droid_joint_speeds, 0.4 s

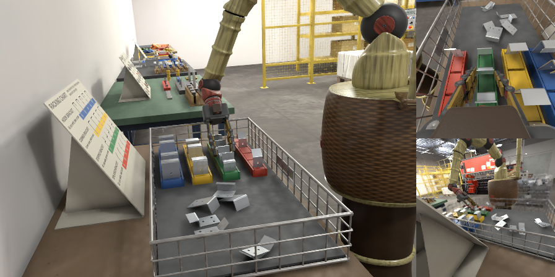R joints 9 42 36 78 43 62 -157, 530 94 78, -30 66 -69, 91 41 -1, 47. Torso joints 289. Base. Camera 264 1210 500, 26 -91 -31, -97 -25 -6

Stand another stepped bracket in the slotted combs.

[-0.04, -0.06, 0.01, 0.05, -0.02, -0.09, 0.04, 0.61, 0.000, 0.000, 0.000, 0.000]
